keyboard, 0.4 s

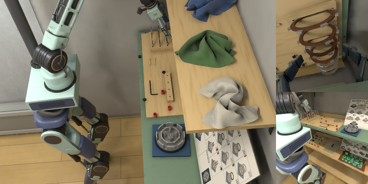R 56 1142 1354, 44 90 1, -3 1 100, 126. Base. Camera 2109, -7 77 63, 100 9 0

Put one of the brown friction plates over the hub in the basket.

> d16 f29 w3
